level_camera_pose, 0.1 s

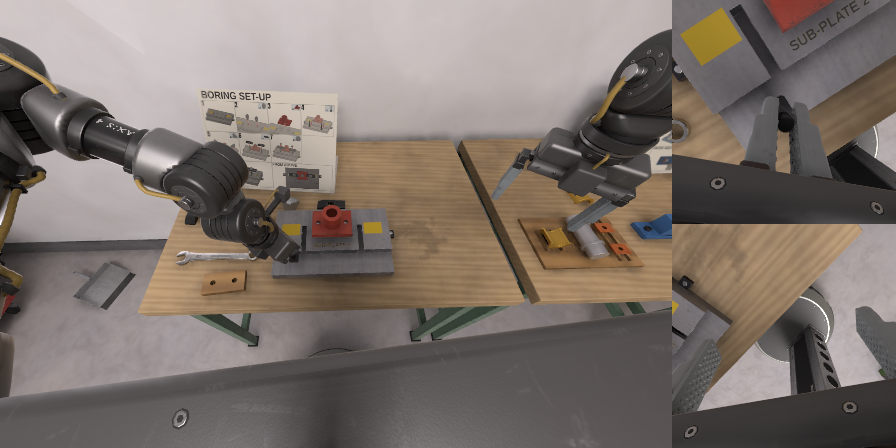R 337 325 254, 0 100 0, 84 0 -55, 110. L -107 511 278, 26 93 27, 73 0 -68, 11. Base. Camera 638, 0 83 56, 100 0 0
R584581314500600500584500445110 L473628320526593527573500432011 B500500500

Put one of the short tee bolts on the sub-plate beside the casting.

R584581313500600500584500445110 L487629320526593527573500432000
